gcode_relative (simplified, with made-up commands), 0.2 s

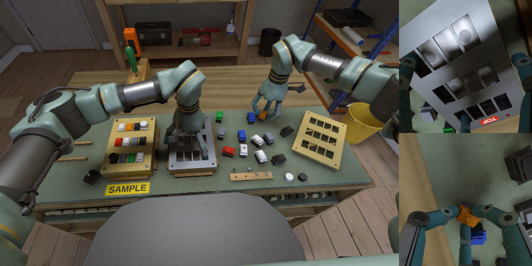R 587 -285 54, 0 1 -100, -79 61 0, 25, tips 0 -21 147, 18 10 147, -18 10 147. L 474 -3 60, 1 -1 -100, 0 100 -1, 142, tips 0 82 146, 70 -41 147, -70 -41 146. Base. Head -4 52. Camera 102 -7 577, 61 -4 -79, -7 -100 0

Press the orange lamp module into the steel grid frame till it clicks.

T1 G91 G1 X0.0 Y0.0 Z0.0 A0.0 B0.0 C0.0 S6.8
T1 M100 (thumb) 0.0 5.9 -2.8
T1 M100 (index) -8.8 -5.0 -4.8
T1 M100 (middle) 8.7 -5.0 -4.7
